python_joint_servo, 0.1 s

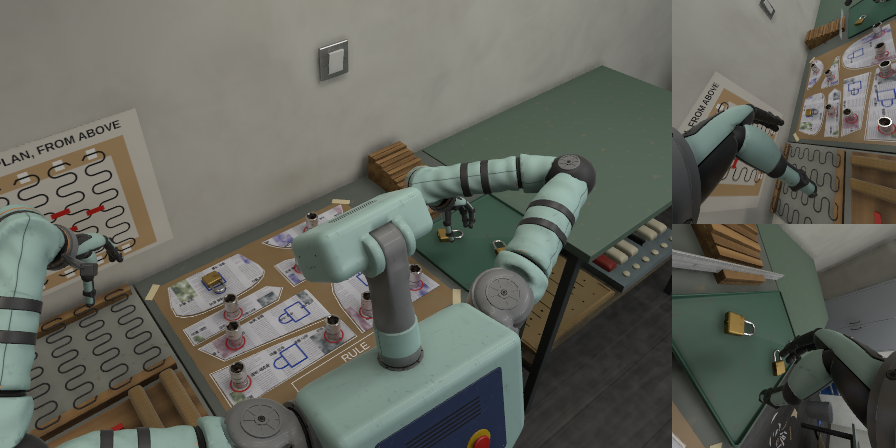R joints 123 97 -111 122 128 -135 162, 422 -433 898, -32 -9 -94, 27 -96 0, 53, tips 13 7 104, 17 72 106, 3 72 105. L joints 104 102 -45 100 154 -106 29, 466 329 1141, 0 0 -100, -77 64 0, 81, tips 13 10 103, 18 -89 104, 3 -90 105. Torso joints 130. Base. Camera -291 334 1800, 65 -39 -65, -53 -84 -3
right.servo_j([2.142, 1.697, -1.930, 2.133, 2.232, -2.357, 2.830])
right.gripper.move(0.053)
right.move_thumb(0.013, 0.007, 0.104)
right.move_index(0.017, 0.072, 0.106)
right.move_middle(0.003, 0.072, 0.105)
left.servo_j([1.811, 1.781, -0.786, 1.740, 2.681, -1.842, 0.502])
left.gripper.move(0.081)
left.move_thumb(0.013, 0.010, 0.103)
left.move_index(0.018, -0.089, 0.104)
left.move_middle(0.003, -0.090, 0.105)
torso.move(0.130)
base.move(0.000, 0.000, 0.000)

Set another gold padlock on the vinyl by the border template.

right.servo_j([2.162, 1.803, -2.001, 2.012, 2.351, -2.466, 2.962])
left.servo_j([1.812, 1.780, -0.786, 1.739, 2.681, -1.843, 0.503])
